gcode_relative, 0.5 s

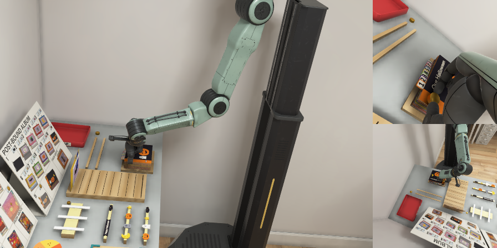R 500 12 52, -1 -3 -100, -1 -100 3, 10, tips 23 35 129, 24 74 131, 8 54 76, -13 52 67. Base. Camera 450 1597 1071, -10 -88 -46, -99 5 12

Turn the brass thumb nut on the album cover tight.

G91 G1 X2.3 Y-2.2 Z1.3 A0.1 B0.0 C42.4 S14.5
M100 (thumb) 0.2 -2.2 -0.2
M100 (index) -1.1 5.7 0.0
M100 (middle) 0.0 -1.6 6.5
M100 (ring) 0.0 -0.9 4.8
